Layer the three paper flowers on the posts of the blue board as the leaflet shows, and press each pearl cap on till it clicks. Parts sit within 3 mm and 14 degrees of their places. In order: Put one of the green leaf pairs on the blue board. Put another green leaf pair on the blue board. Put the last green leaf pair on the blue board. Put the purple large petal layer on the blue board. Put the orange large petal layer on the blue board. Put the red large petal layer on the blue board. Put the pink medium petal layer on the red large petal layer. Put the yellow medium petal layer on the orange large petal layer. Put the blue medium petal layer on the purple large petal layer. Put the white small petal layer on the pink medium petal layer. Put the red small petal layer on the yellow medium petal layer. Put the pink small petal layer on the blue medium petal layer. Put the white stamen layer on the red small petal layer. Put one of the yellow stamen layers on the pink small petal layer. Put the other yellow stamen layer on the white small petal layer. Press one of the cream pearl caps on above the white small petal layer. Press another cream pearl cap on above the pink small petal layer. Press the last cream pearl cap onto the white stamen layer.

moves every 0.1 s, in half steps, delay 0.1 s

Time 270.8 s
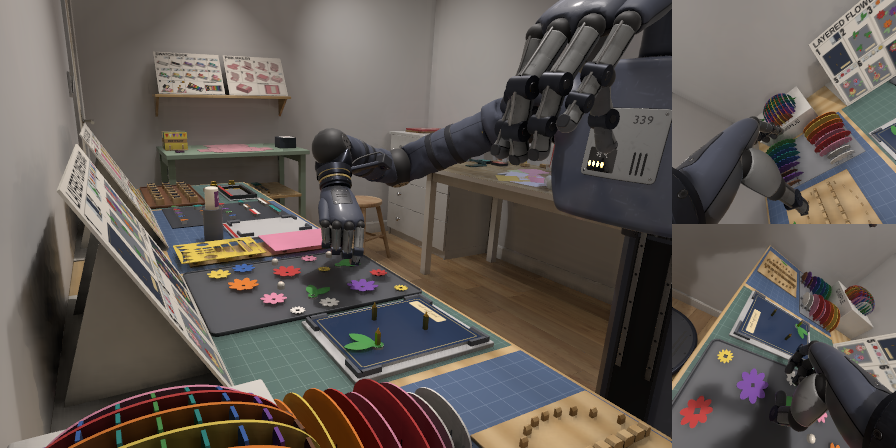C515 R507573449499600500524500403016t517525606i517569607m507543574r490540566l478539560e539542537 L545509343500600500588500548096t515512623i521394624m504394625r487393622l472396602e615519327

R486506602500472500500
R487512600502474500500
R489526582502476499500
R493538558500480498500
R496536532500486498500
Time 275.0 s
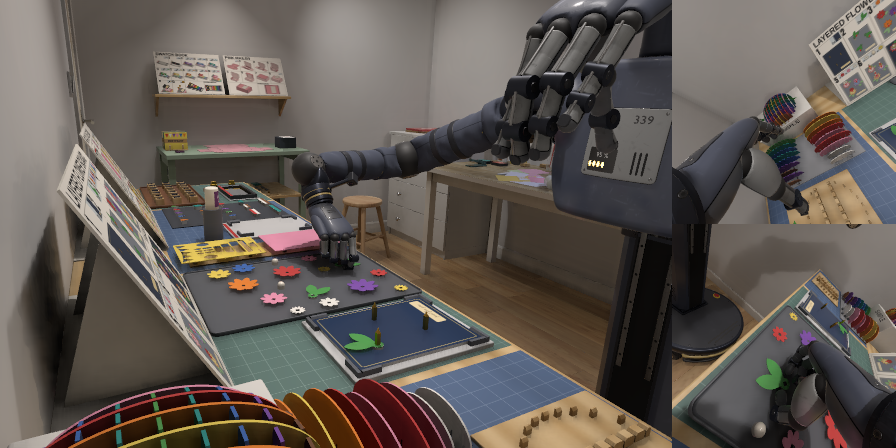C515 R504588478500600500554500416011t517528606i517565608m507543574r490540566l478539560e546539548 L545509343500600500588500548096t515512623i521394624m504394625r487393622l472396602e615519327

Rt500502500i501495500
Rt500502500i500495500
Rt500502500i500495500
Rt500503500i500495500
Rt500499500i500499500
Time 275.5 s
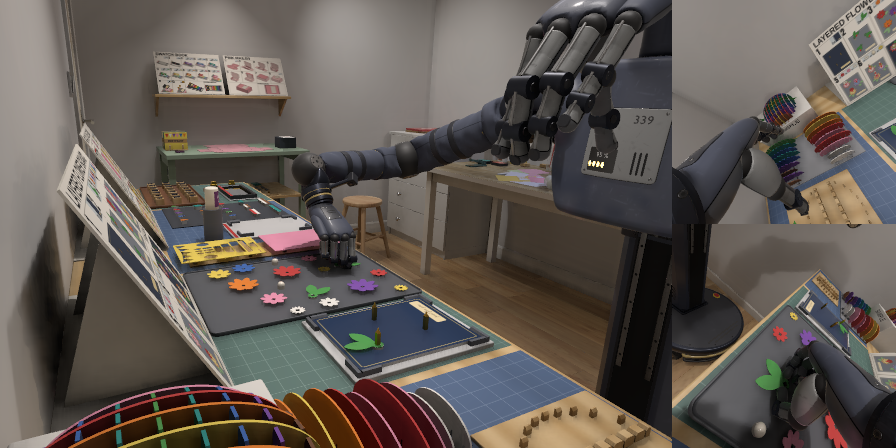C515 R504588478500600500554500416005t517531607i518559608m507543574r490540566l478539560e546539548 L545509343500600500588500548096t515512623i521394624m504394625r487393622l472396602e615519327

Rt500501499i500498499m500500499r500501499l501500499
Rm500500497r500501498l501500498
R500496500t500503499i500497499r500500497l501500497
R502488500m500500497r500500497
R502474499500504500500r500501498l500501498
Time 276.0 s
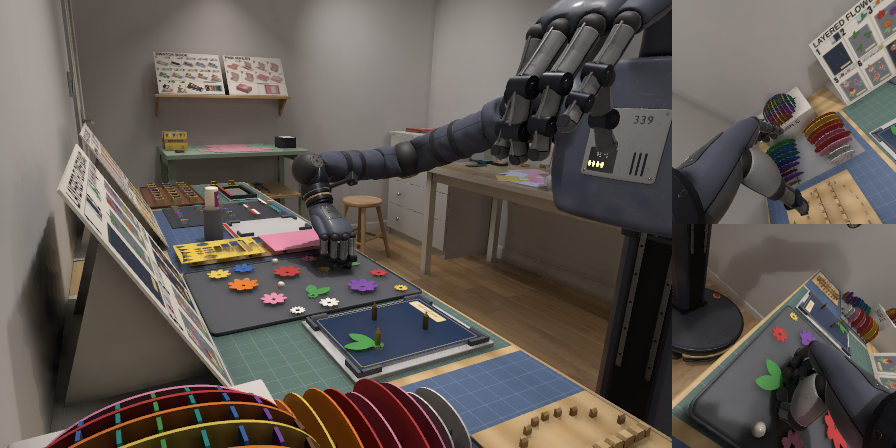C515 R504587478500600500554500416004t517532607i518559609m507544571r490540563l479539557e546539548 L545509343500600500588500548096t515512623i521394624m504394625r487393622l472396602e615519327

R501458494500510500500
R507450479500516500500
R520448456500522500500
R530458431500526500500
R539478413498530500500
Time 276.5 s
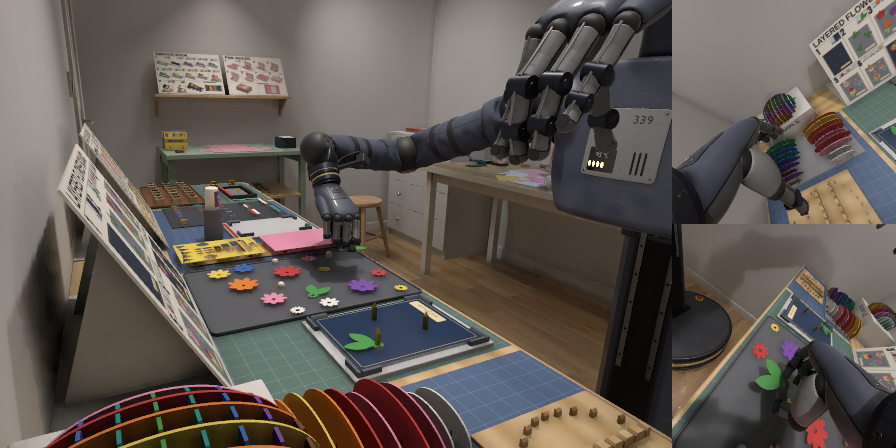C515 R507575471500600501542501409004t517532607i518559609m507544570r490541562l479540556e546536549 L545509343500600500588500548096t515512623i521394624m504394625r487393622l472396602e615519327

R543492404498532500500
R543498404500532500500
R543500404500532500500
R544500402498532500500
R544498402498532500500
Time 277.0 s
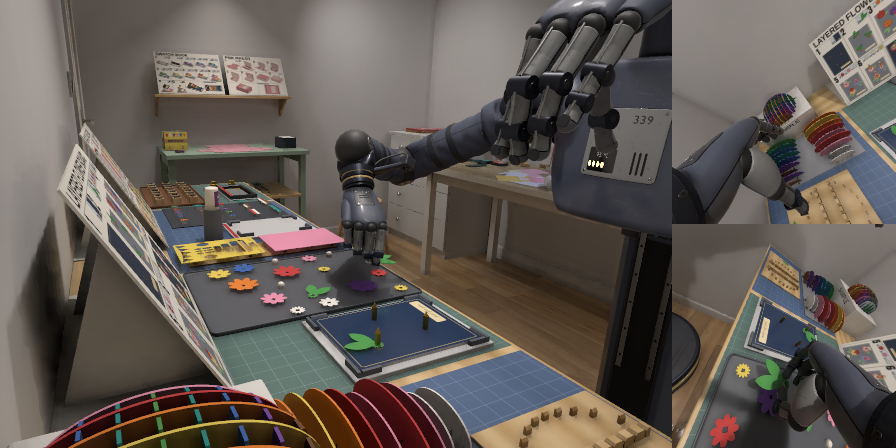C515 R520573442500600500510500400004t517532607i518559609m507544570r490541562l479540556e541545537 L545509343500600500588500548096t515512623i521394624m504394625r487393622l472396602e615519327

R543500404500532500500
R543500404500532500500
R544500402500532500500
R540504409500530502500
R534506424498526501500
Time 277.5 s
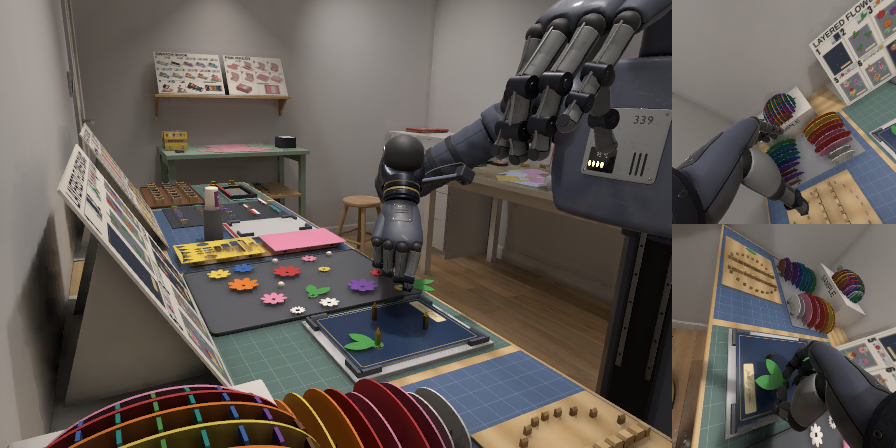C515 R532574416500600501480501402004t517532607i518559609m507544570r490541562l479540556e537555513 L545509343500600500588500548096t515512623i521394624m504394625r487393622l472396602e615519327

R527510445498520500500
R515514467500512500500
R508512486500506502500
R503506495500504502500
R500504500
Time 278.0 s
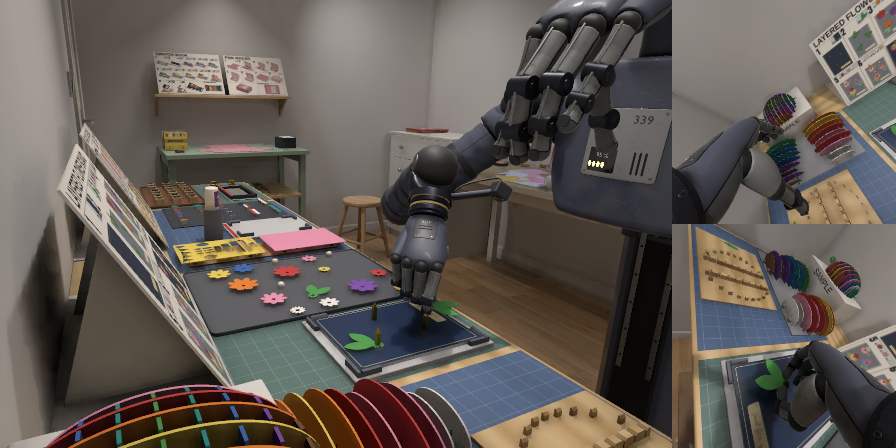C515 R536577407500600500469500405004t517532607i518559609m507544570r490541562l479540556e538559504 L545509343500600500588500548096t515512623i521394624m504394625r487393622l472396602e615519327

hold
hold
hold
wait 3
R498500500500498498500
R498502500
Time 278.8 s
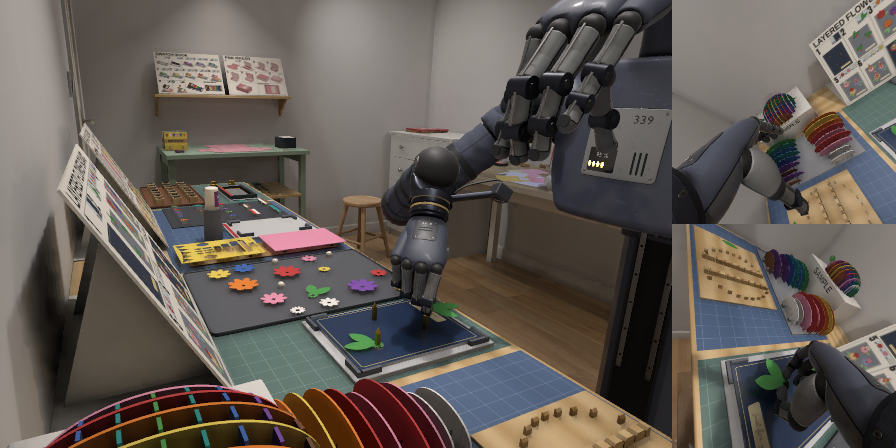C515 R536577407500600500469500405004t517532607i518559609m507544570r490541562l479540556e539559504 L545509343500600500588500548096t515512623i521394624m504394625r487393622l472396602e615519327

R498506500
R500512500
R502512500
R502512500
R500510500
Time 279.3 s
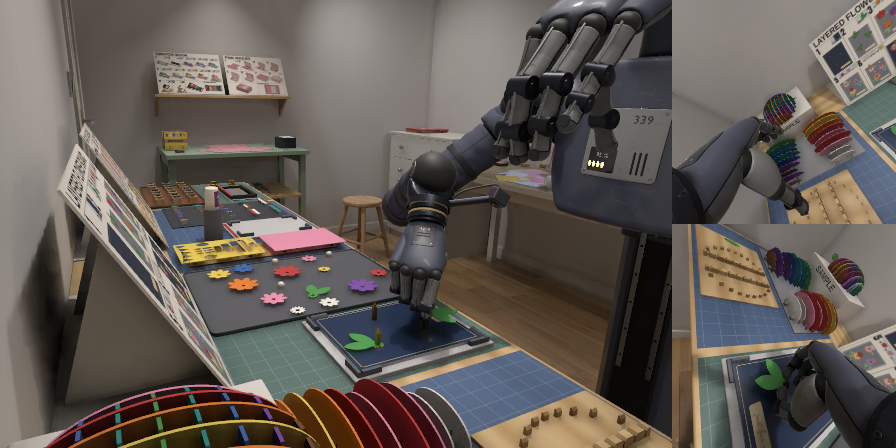C515 R536579407500600500470501405004t517532607i518559609m507544570r490541562l479540556e539559505 L545509343500600500588500548096t515512623i521394624m504394625r487393622l472396602e615519327

R500510500
R500512500
R500512502
R500510502
R500510500
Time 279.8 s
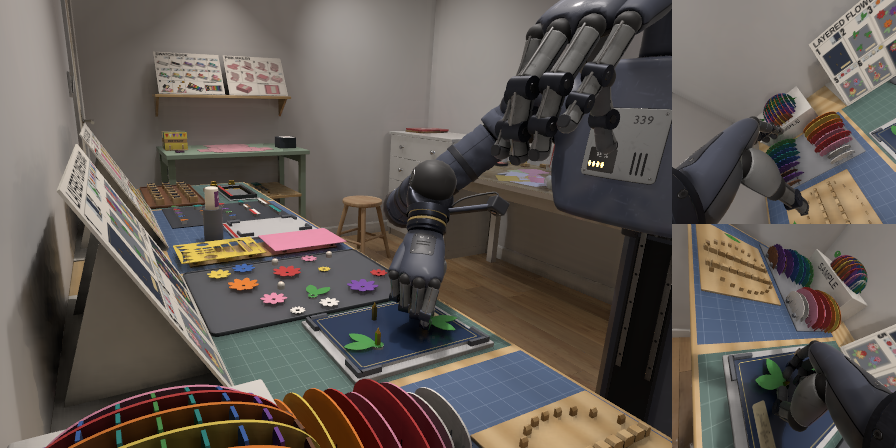C515 R536582407500600500470500405004t517532607i518559609m507544570r490541562l479540556e540561505 L545509343500600500588500548096t515512623i521394624m504394625r487393622l472396602e615519327

R500512500
R502512500
R502508500
R500504500
hold
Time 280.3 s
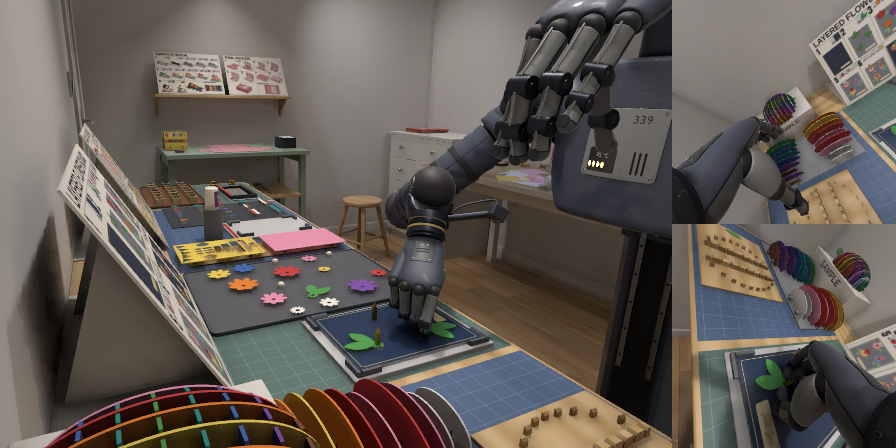C515 R536585407500600500470501405004t517532607i518559609m507544570r490541562l479540556e541561506 L545509343500600500588500548096t515512623i521394624m504394625r487393622l472396602e615519327

hold
Rt500501499i501497498m500500499
Rt500500499i500499500m500500499
Rt500499500i500501500m500500501
Rt500498500i500502500m500500501
Rt500496500i500504500
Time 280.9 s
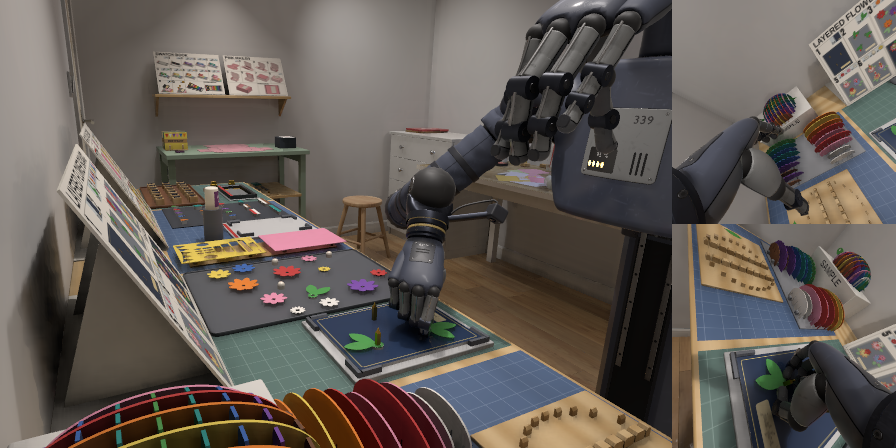C515 R536585407500600500470501405005t517531607i518560609m507544570r490541562l479540556e541562506 L545509343500600500588500548096t515512623i521394624m504394625r487393622l472396602e615519327

Rt500495501i499505500
Rt500497500i499506499m500500502r500500502l500500502
Rm500500503
Rr500499503
Rm499500503r500500502l500500501
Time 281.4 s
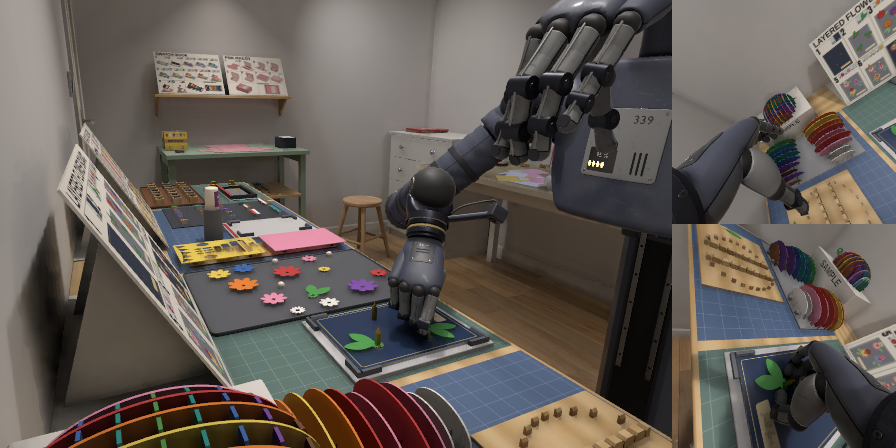C515 R536585407500600500470500405013t517527607i517566608m507543571r490541563l478540557e541562506 L545509343500600500588500548096t515512623i521394624m504394625r487393622l472396602e615519327

R502498500t500499500i500502500r500500502
R500488500m499500502r500500501l500500501
R500478500i500501500m500500502
R500468502500506500500m500500501
R497462503500512500500m500500499l501499501
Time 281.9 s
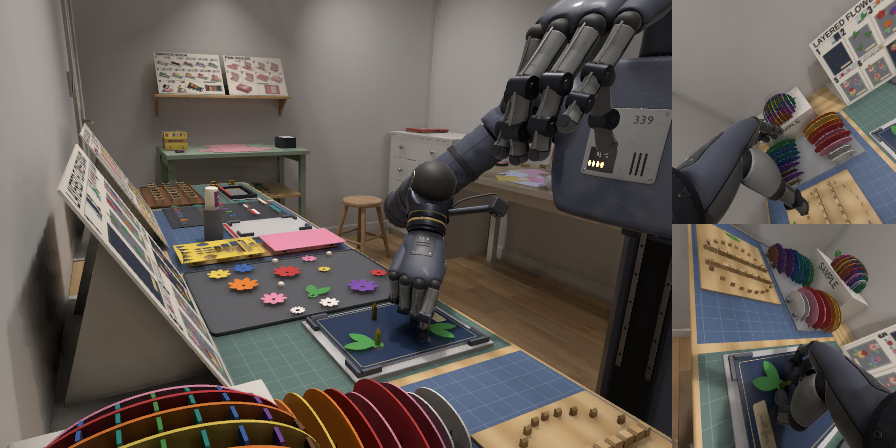C515 R536581407500600500468500405015t518526607i517569608m506543575r490541566l478540559e540560505 L545509343500600500588500548096t515512623i521394624m504394625r487393622l472396602e615519327

R485464511500520500500
R477472519500528500500
R468482527500534500500
R465488530500536500500
R463494530500534500500
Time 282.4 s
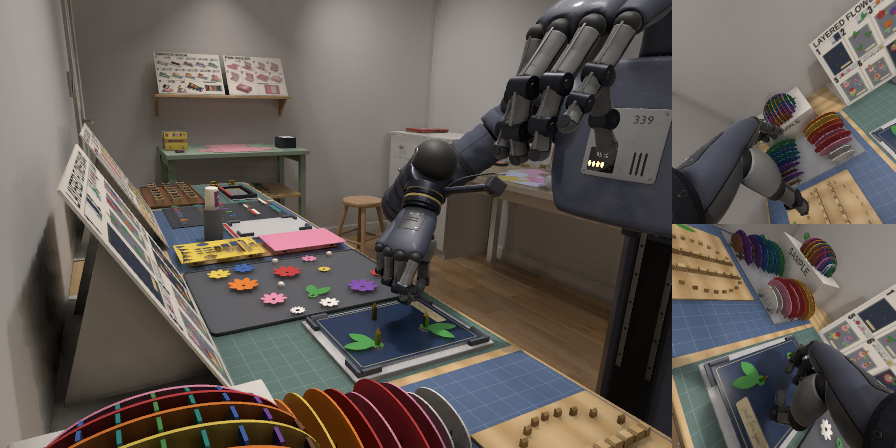C515 R529574412501600500444500417015t518526607i517569608m506543574r490540566l479539560e539559506 L545509343500600500588500548096t515512623i521394624m504394625r487393622l472396602e615519327

R463496530502534500500
R463498530502536500500
R461500531500536502500
R463500532500534502500
R463500532502534500500
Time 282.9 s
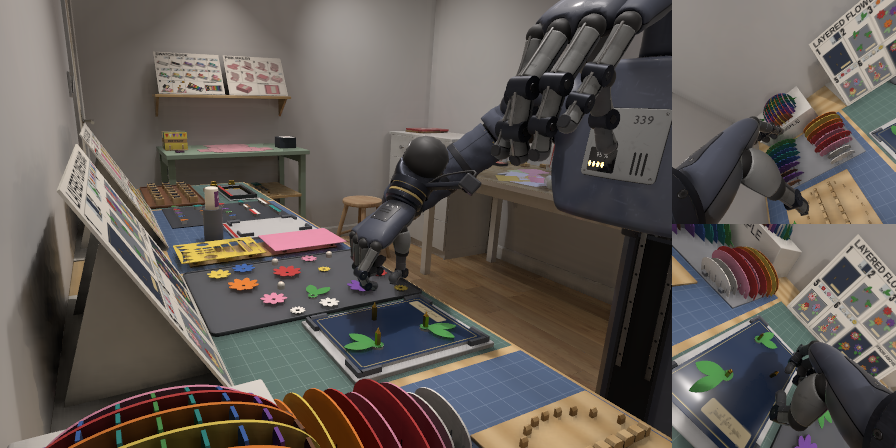C515 R519573420500600499421500438015t518526607i517569608m506543574r490540566l479539560e540559509 L545509343500600500588500548096t515512623i521394624m504394625r487393622l472396602e615519327

R463500530502534500500
R463500530500534500500
R463500530500536500500
R463500530500536500500
R463502530502534500500
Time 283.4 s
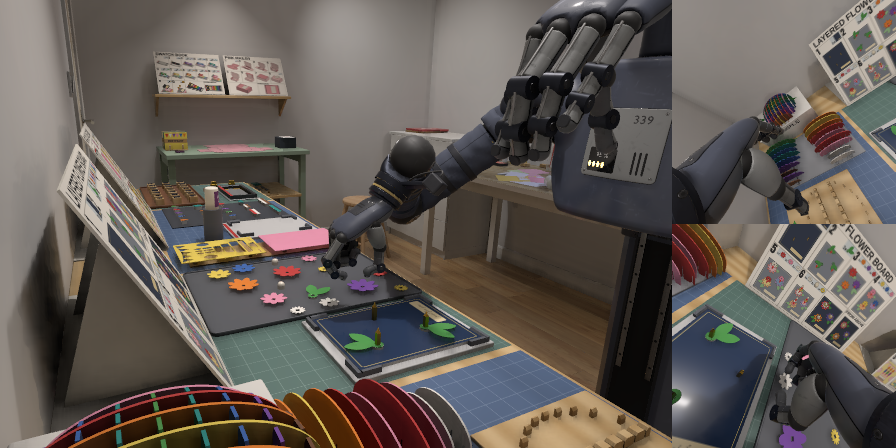C515 R509573428500600499405500468015t518526607i517569608m506543574r490540566l479539560e540560510 L545509343500600500588500548096t515512623i521394624m504394625r487393622l472396602e615519327

R463502530502534500500e494494500
R461504529500534500500
R463510530500534500500
R468518529502536500500
R471526524502534500500
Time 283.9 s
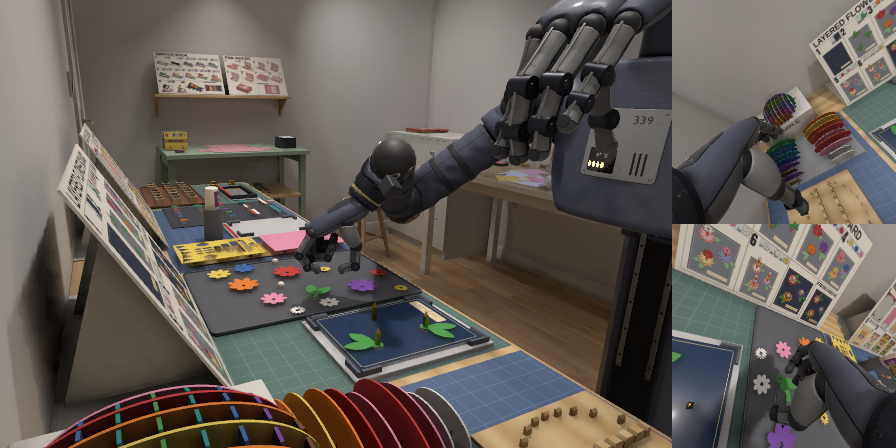C515 R497576437501600500400501504015t518526607i517569608m506543574r490540566l479539560e540559509 L545509343500600500588500548096t515512623i521394624m504394625r487393622l472396602e615519327

R480528515500530500500
R487528511500524500500
R495522505500518502500
R500514502501512502500
R500506500
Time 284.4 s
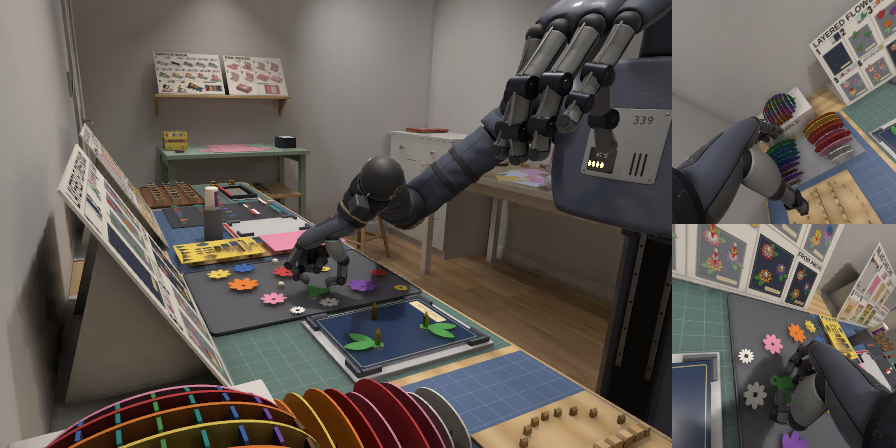C515 R494582440500600500403500525015t518526607i517569608m506543574r490540566l479539560e542562506 L545509343500600500588500548096t515512623i521394624m504394625r487393622l472396602e615519327

R500502500
hold
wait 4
R496504501
R489506501500502500500
R489510501
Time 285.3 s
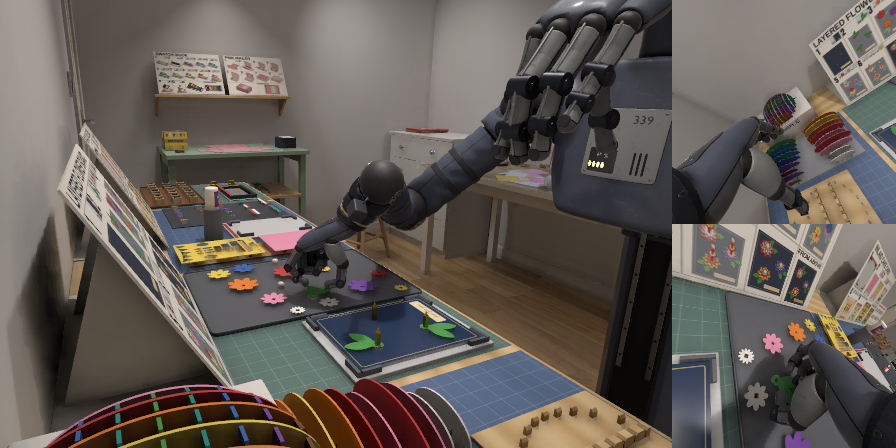C515 R493583440500600500403500525015t518526607i517569608m506543574r490540566l479539560e542562506 L545509343500600500588500548096t515512623i521394624m504394625r487393622l472396602e615519327

R494512500
R498514501
R500516502
R500512500
R500508500
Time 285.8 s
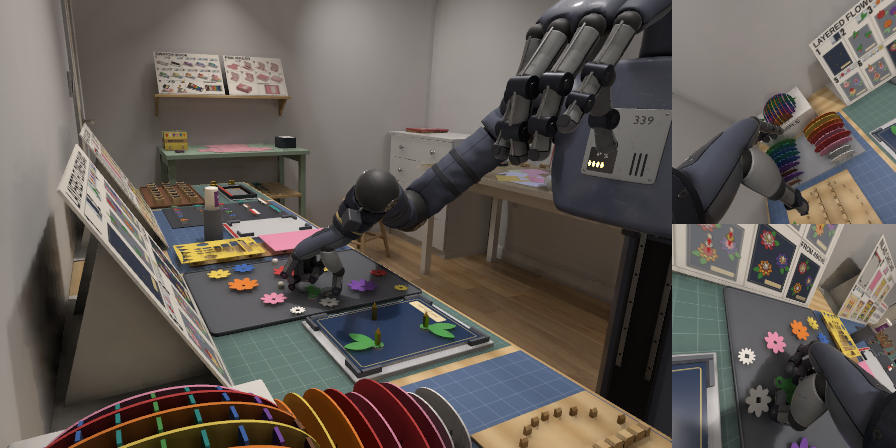C515 R492587440500600500403500526015t518526607i517569608m506543574r490540566l479539560e542563507 L545509343500600500588500548096t515512623i521394624m504394625r487393622l472396602e615519327

hold
hold
Rt500504500i500496500
Rt500505500i500495500
Ri500495500
Ri501495500
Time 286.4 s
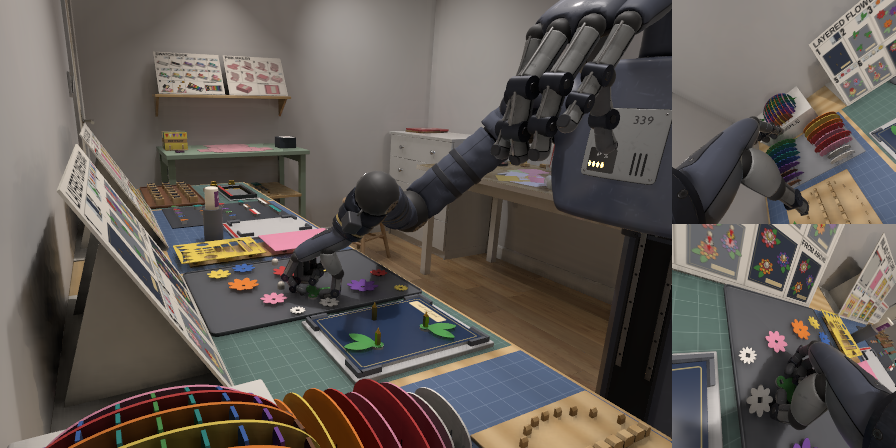C515 R492588440500600500403500526010t518529607i517565608m506543574r490540566l479539560e543563507 L545509343500600500588500548096t515512623i521394624m504394625r487393622l472396602e615519327

Ri501495500
Rt500501500i501495500
Rt500503500i500495500
Rt500504500i500495500
Rt500499499i500499499
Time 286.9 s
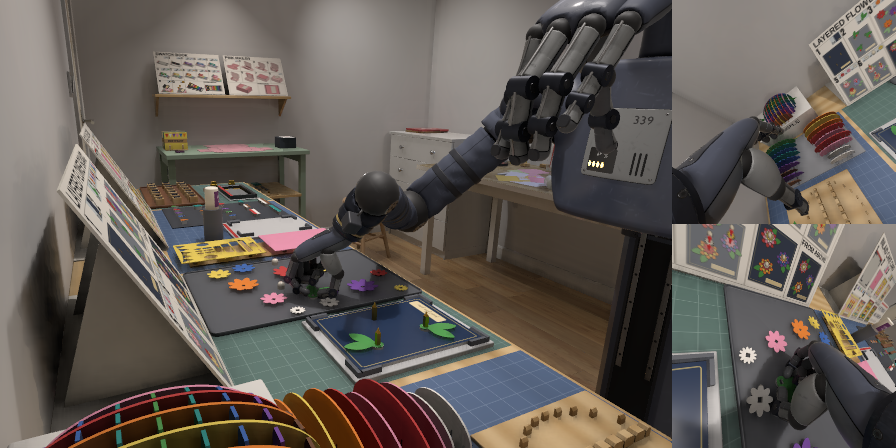C515 R492588440500600500403500526004t517532607i518559608m506543574r490540566l479539560e543563507 L545509343500600500588500548096t515512623i521394624m504394625r487393622l472396602e615519327

R500494500t500501498i500498498m500500499r500500499l500500499
R500486498m501500497r500500497l500500497
R503470497t500503499i500497499
R506458493498502500500m500500497r500500497l501500497
R519450482t500501499i500497499m500500497r500500497e483484477
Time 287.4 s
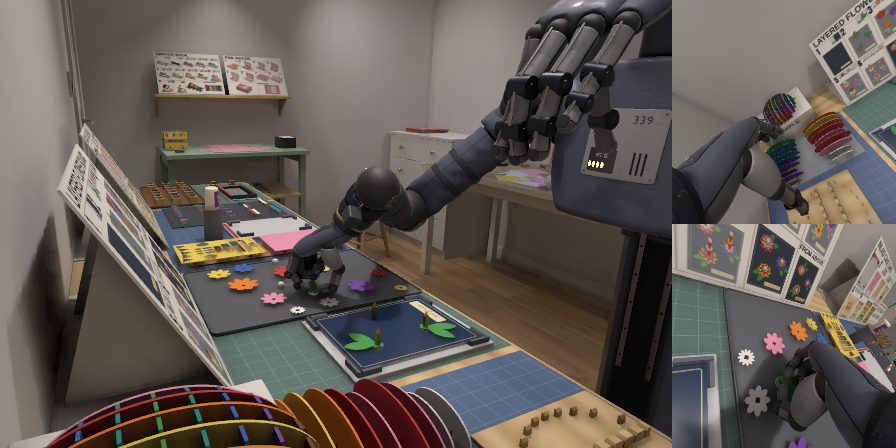C515 R492583440500600500404500526003t517532606i518559608m507543571r490540563l479539557e541562505 L545509343500600500588500548096t515512623i521394624m504394625r487393622l472396602e615519327

R534450465500502500500r500501498l500501498e467462477
R543464455m500501498e441422489
R547482454500502498500e434402493
R552492451500504498500e444406475
R558498443500504498500e458418454
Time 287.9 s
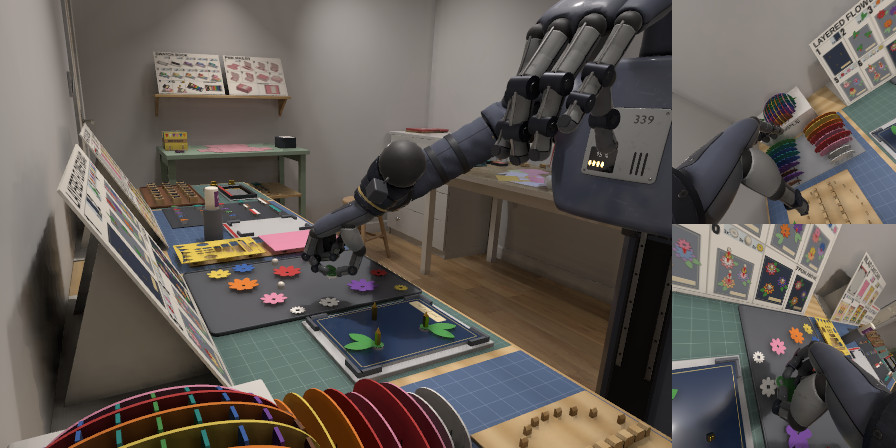C515 R503574429500600500404500528004t518532606i518559608m506544568r490541561l479540555e528543500 L545509343500600500588500548096t515512623i521394624m504394625r487393622l472396602e615519327

R558502443500504498500t500502499e471436443
R552506449500504498500i501496498r499500499e485458445
R539510460m500500499l500500499e495476455
R522514477t500501499i501497498r500501499e499488473
R511512490e499494487
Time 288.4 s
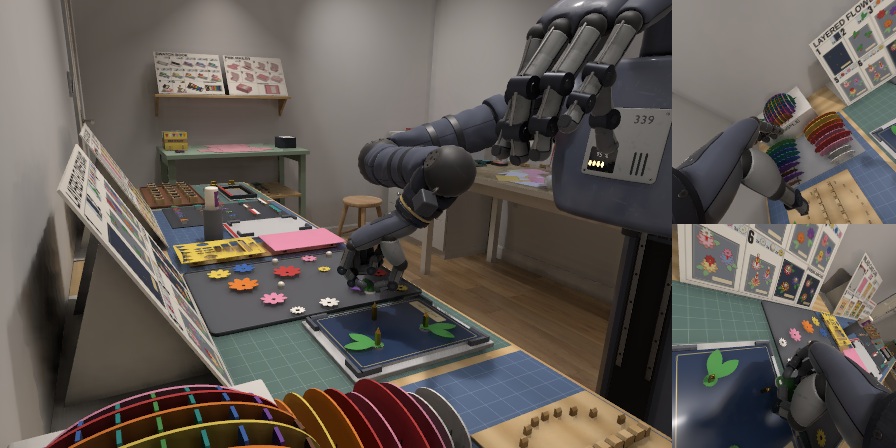C515 R516575417500600500405500531004t518533607i518559608m506544567r490541560l478540554e524533488 L545509342500600500588500548096t515512623i521394624m504394625r487393622l472396602e615519327

R505506497m500500501l501500500e497488495
R502502499e496488499
Rr500499501l500500501e498494500
hold
Re498492500
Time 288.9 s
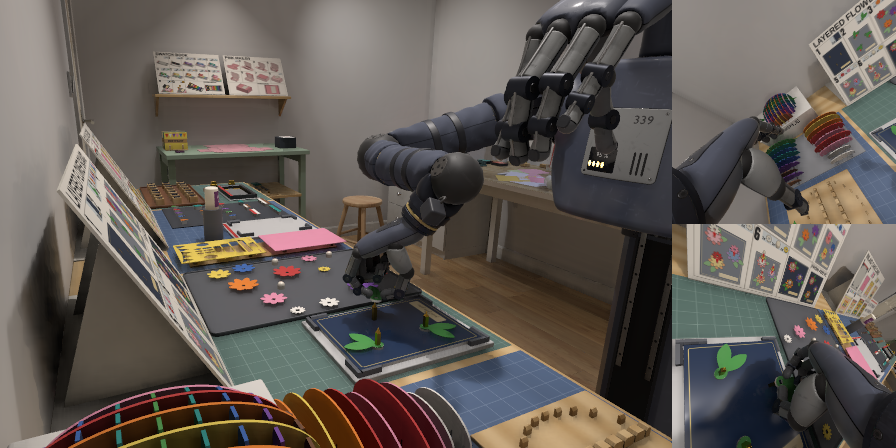C515 R518577416500600500405500531004t518533607i519559608m506544568r490541560l479540554e523530486 L545509343500600500588500548096t515512623i521394624m504394625r487393622l472396602e615519327

hold
hold
R500500500500502500500
hold
hold
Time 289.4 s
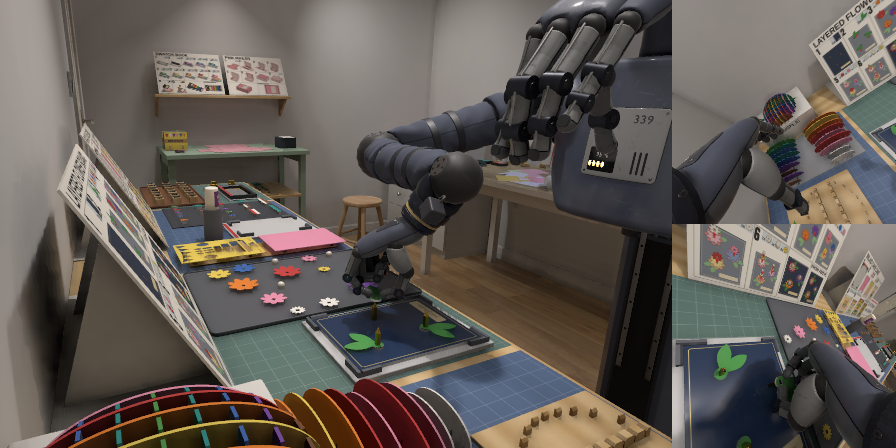C515 R517577415500600500405500531004t518533607i519559608m506544568r490541561l478540555e523529486 L545509343500600500588500548096t515512623i521394624m504394625r487393622l472396602e615519327

R500502502e498492501
R501502502500504500500e496488499
R501504502e497488497
R500508500e498494500
R500510500e500498500
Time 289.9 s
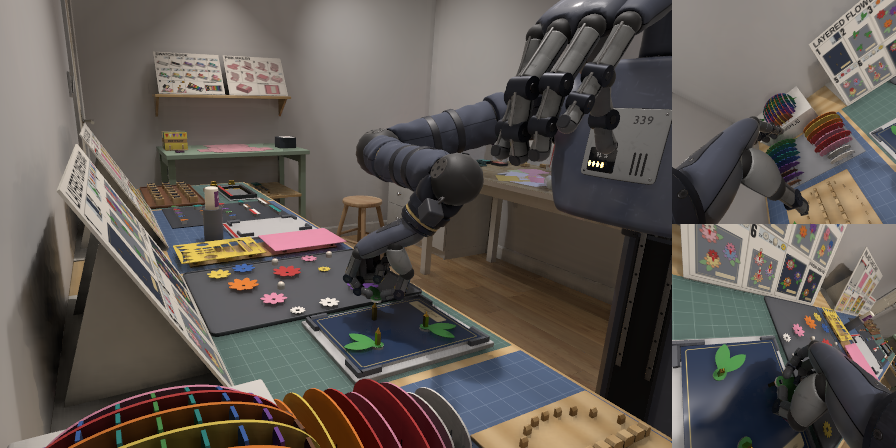C515 R518577416500600500406500533004t518533607i519559608m506544568r490541561l478540555e523527485 L545509343500600500588500548096t515512623i521394624m504394625r487393622l472396602e615519327

R500510500e500498500
R500512502e500498500
R500512502e500500500
R500510500e500500500
R502510500e499496498
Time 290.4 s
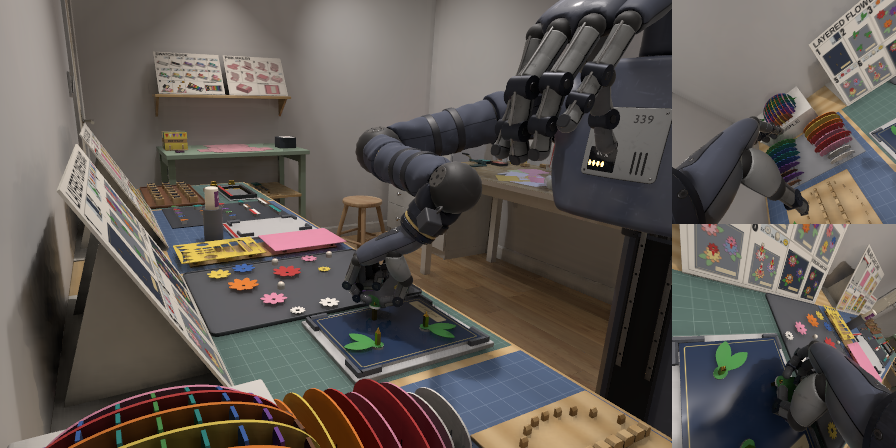C515 R517580416500600500406500533004t518533606i519559608m506544568r490541561l478540555e523527485 L545509343500600500588500548096t515512623i521394624m504394625r487393622l472396602e615519327

R502512500e499496498
R502512500e500500498
R502510500e500500498
R502512500e500500498
R500512500e500500498
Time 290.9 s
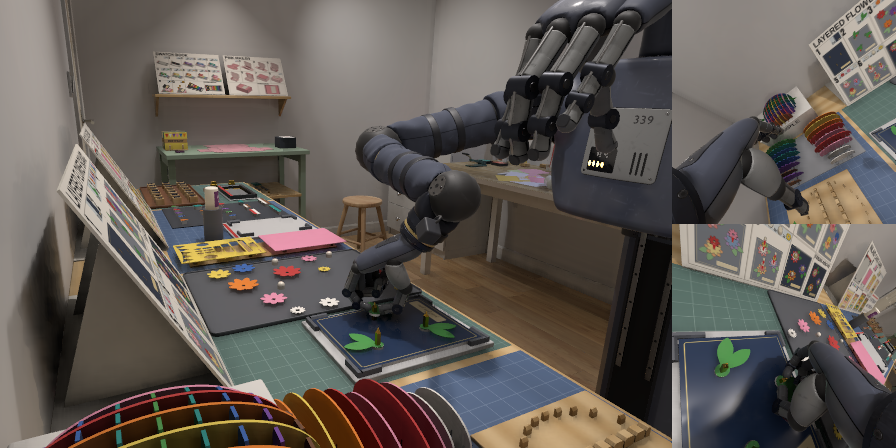C515 R517584416500600500406500533004t518533606i519559608m506544568r490541561l478540555e523526485 L545509343500600500588500548096t515512623i521394624m504394625r487393622l472396602e615519327

R500508500e500500498
R502504500e500500500
Re500500502
Rr500501499
Rm500500499l501500499
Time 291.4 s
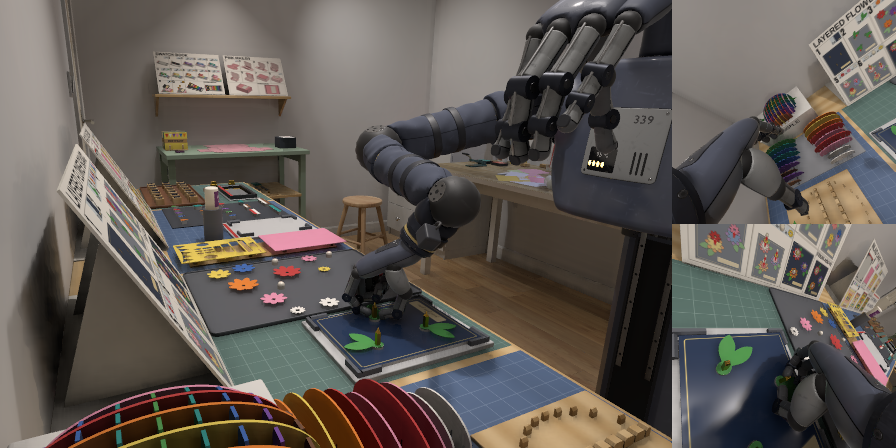C515 R517585416500600500406500533004t518533606i519559608m506544568r490542560l478540554e523526485 L545509343500600500588500548096t515512623i521394624m504394625r487393622l472396602e615519327

Ri500498499
Ri500499500m500500501r500499501l500500501
Rt500498500i500501500m500500501r500499501l499500501
Rt500497500i500503500
Rt500495501i500504500
Rt500496500i499507500m500500501r500500501l501500501
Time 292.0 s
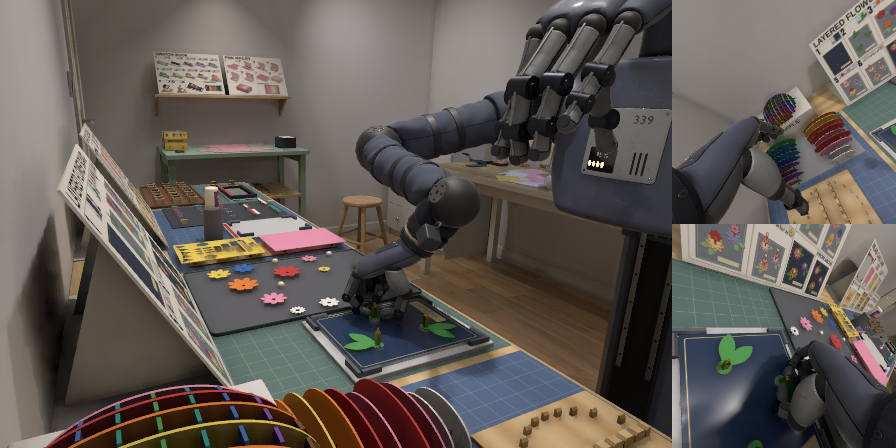C515 R518585416501600500406500533008t518530606i519562608m506544568r490541561l478540555e523526485 L545509343500600500588500548096t515512623i521394624m504394625r487393622l472396602e615519327

Ri499505500m500500503r500500502l501499502
Rm500499505l501499503
R498494500t499494501i499507500r500500502
R498484500t497486504i497514503m500500503r500500502l500500502e497482497
R500474502i498513503l500500502e492464498
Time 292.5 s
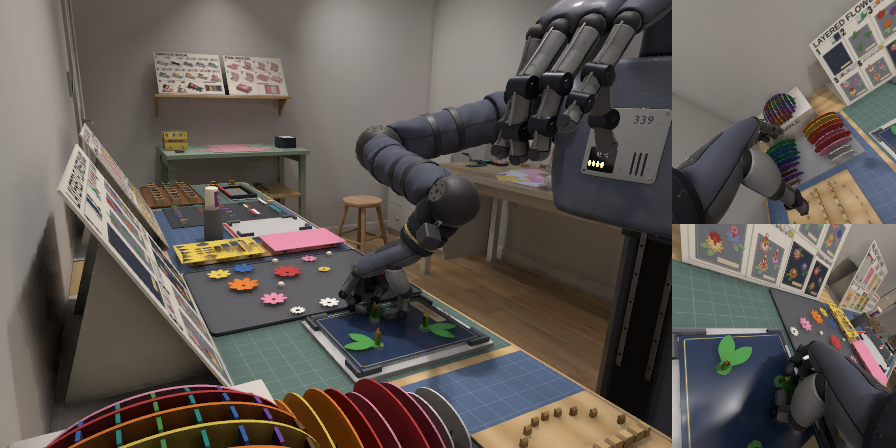C515 R517584416500600500406500533017t517524607i517570608m506543573r490541563l479539558e523526485 L545509343500600500588500548096t515512623i521394624m504394625r487393622l472396602e615519327

R501462504500494500500r500500502e491454504
R500456515500486500500e488442522
R497462536500478500500t500499500e488448553
R496474557500472500500e493462577
R495484567500470500500
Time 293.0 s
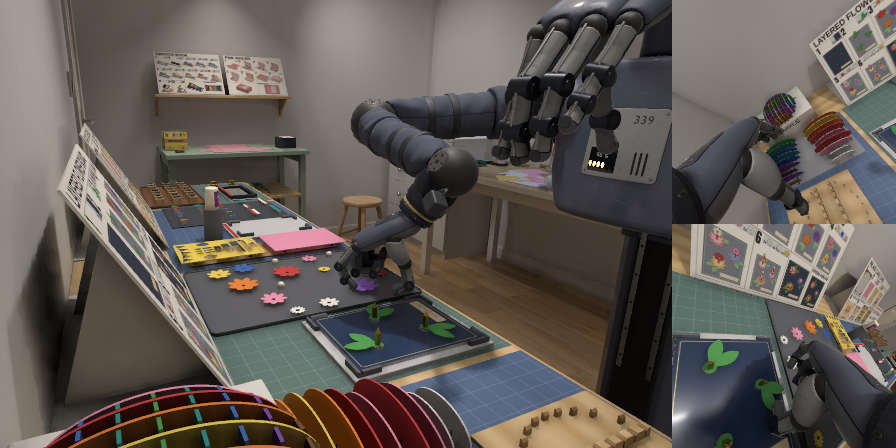C515 R517575421500600500402500521034t515513610i515581611m506544574r490541565l479539560e520514490 L545509342500600500588500548096t515512623i521394624m504394625r487393622l472396602e615519327

R494492571500468500500
R494500571500468500500
R496506571500468500500
R497512569500468498500
R497522561500470498500
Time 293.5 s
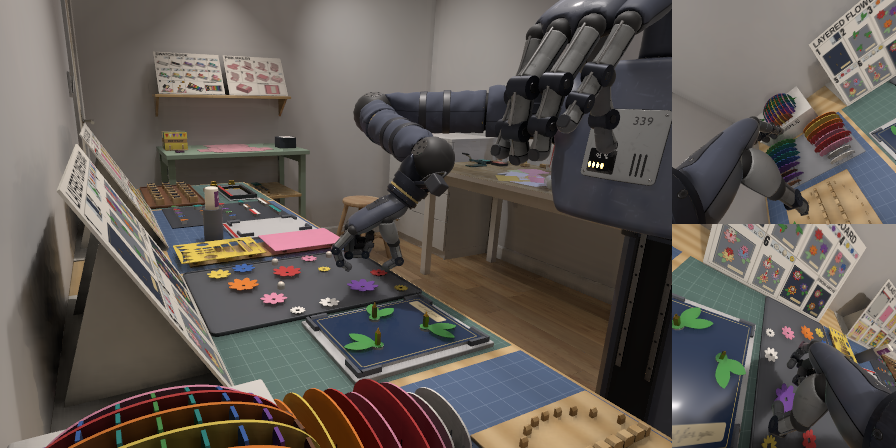C515 R515575443500600500401500487034t515513610i515581611m506544574r490541565l479539560e524510524 L545509343500600500588500548096t515512623i521394624m504394625r487393622l472396602e615519327

R497530545500474500500
R499532529500480500500
R499524512500486500500
R499516504500492500500
R500508500
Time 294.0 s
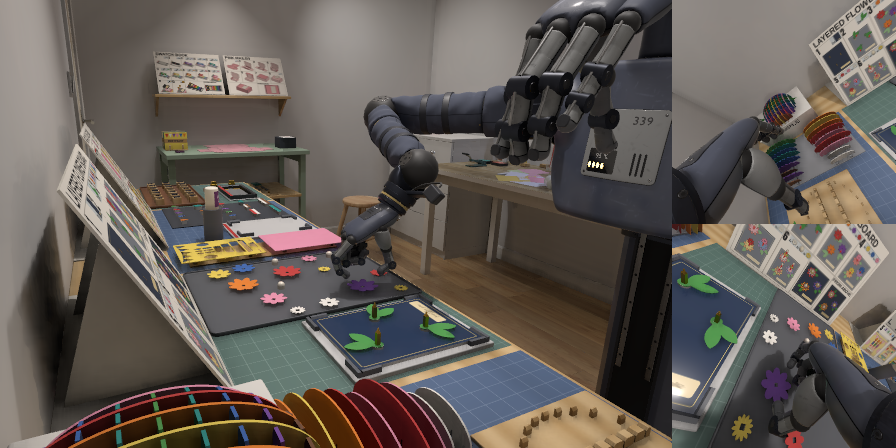C515 R515581450500600500404500471034t515513610i515581611m506544574r490541565l479539560e529512535 L545509343500600500588500548096t515512623i521394624m504394625r487393622l472396602e615519327

hold
R500500500
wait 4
R500508500500498500500
R500516500
R500520500
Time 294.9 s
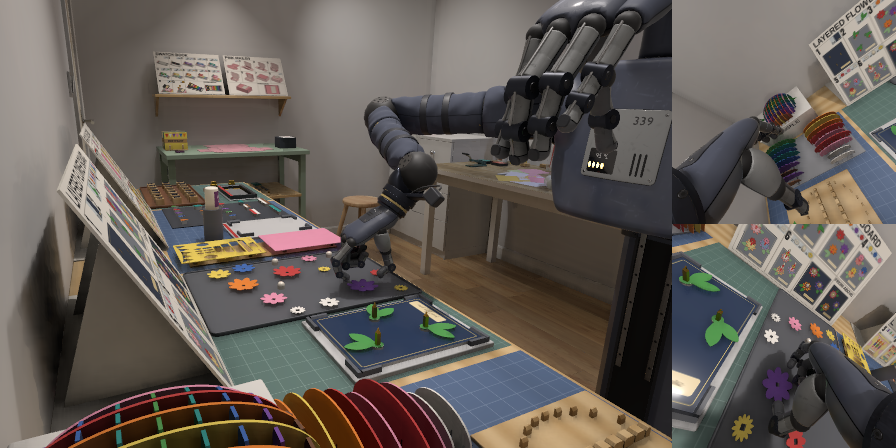C515 R515583450500600500405500470034t515513610i515581611m506544574r490541565l479539560e529512535 L545509343500600500588500548096t515512623i521394624m504394625r487393622l472396602e615519327

R500518498
R500512500
R500508500
hold
hold
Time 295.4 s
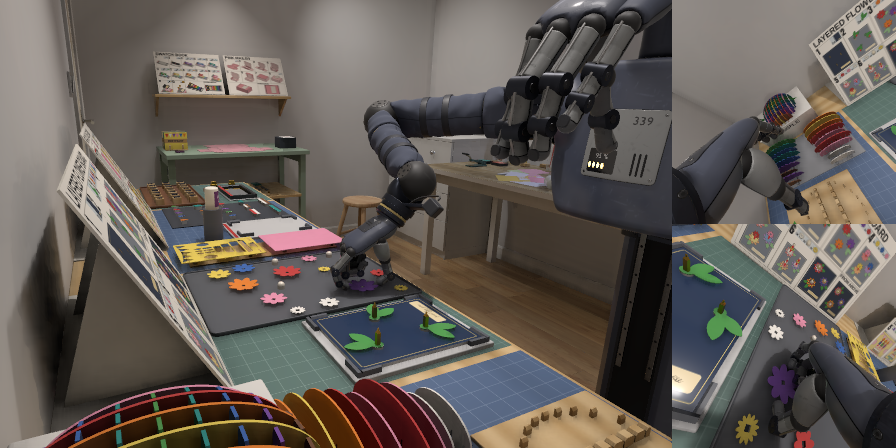C515 R514587450500600500405500469034t515513610i515581610m506544574r490541565l479539560e529514535 L545509343500600500588500548096t515512623i521394624m504394625r487393622l472396602e615519327

Rt501504497i501495497
Rt501505497
R500500500i501495498
R500492500t500504499i500495500
R500484500t501505500i500499500
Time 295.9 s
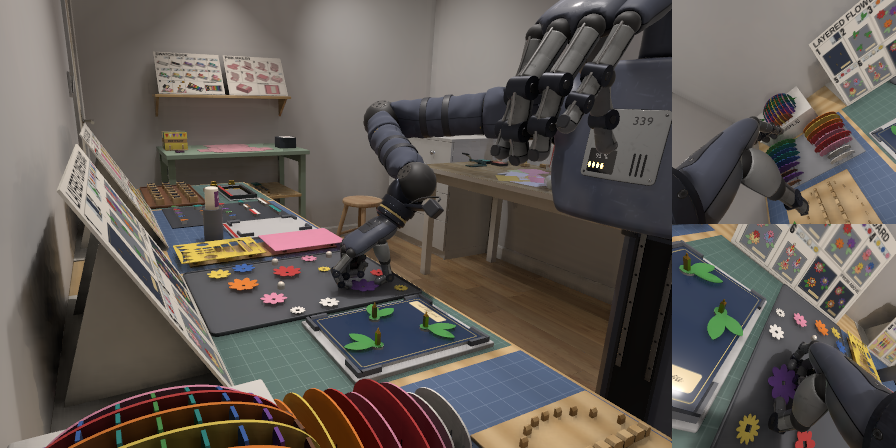C515 R515586450500600500405500469026t516518607i516575608m506544574r490541565l479539560e529514535 L545509343500600500588500548096t515512623i521394624m504394625r487393622l472396602e615519327

R500472498500502500500t500503499i500498499
R500460492500504500500t501504499i501497499m500500497r500500497l501500497
R501452471500508500500
R505452450500512500500t500503499m500500497
R504466429500514500500i500496499m500500497r499500497l500500498e464486414
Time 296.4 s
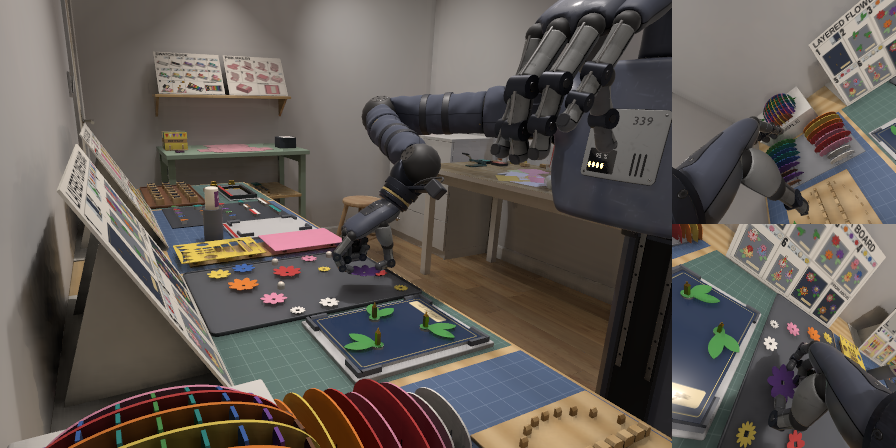C515 R515576444500600500403500475024t517520607i517575608m506544571r491541563l479539557e526511529 L545509343500600500588500548096t515512623i521394624m504394625r487393622l472396602e615519327

R503482416500514500500e465490396
R505494410500514500500m500500497r500500497l500501498
R506500411500514500500
R507504423500514500500
R506506437500512500500
